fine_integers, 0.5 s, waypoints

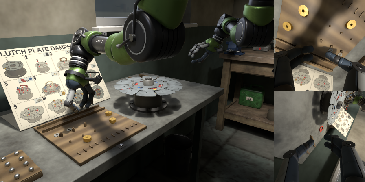R 430 -447 158, 50 70 -52, -2 61 79, 26, tips 0 -23 146, 12 21 147, -12 21 147. L 503 200 57, 0 -1 -100, -38 92 -1, 27, tips 0 23 129, 12 -21 130, -12 -22 131. Base. Camera -85 558 347, 64 -70 -32, -74 -67 -1
43028,-44684,15837,2881,23726,11811,2599,0,-2255,14570,1151,2056,14660,-1152,2053,14658,50322,20036,5707,6157,-30783,117,2726,0,2272,12930,1152,-2148,13043,-1152,-2179,13095,0,0,0

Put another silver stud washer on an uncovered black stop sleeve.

43043,-44626,15857,2883,23732,11808,2595,0,-2299,14570,1152,2052,14653,-1151,1995,14608,50415,29498,2629,10613,-29578,-54,2779,0,2303,12902,1151,-2185,13025,-1152,-2245,13086,-4,19,2
